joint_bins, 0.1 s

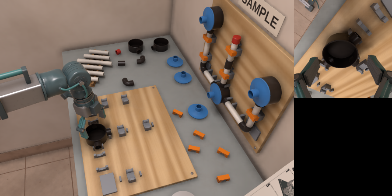R joints -15 87 76 86 -6 -83 60, 669 140 925, 9 -9 -99, 70 71 0, 92. Torso joints 696. Base. Camera 682 -455 1662, 20 66 -72, 96 -28 1

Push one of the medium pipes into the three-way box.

122 129 133 133 128 127 128 138 128 128 128 128
